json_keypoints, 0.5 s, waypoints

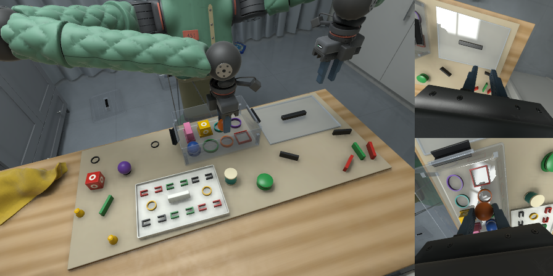R 641 -19 101, 0 0 -100, 100 9 -1, 38. L 613 301 182, 0 -1 -100, -8 100 -1, 28. Camera 1120 -127 587, -66 7 -74, 19 98 -8
{"right": {"points": [641.8, -18.3, 220.7, 612.2, -21.2, 100.9, 670.3, -16.2, 100.6]}, "left": {"points": [612.8, 301.8, 302.1, 611.2, 325.0, 182.0, 615.1, 277.2, 182.2]}}

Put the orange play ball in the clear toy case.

{"right": {"points": [644.1, -10.7, 168.2, 618.0, -12.8, 48.2, 670.1, -8.3, 48.2]}, "left": {"points": [612.5, 301.7, 302.5, 610.9, 324.8, 182.3, 614.7, 277.0, 182.7]}}
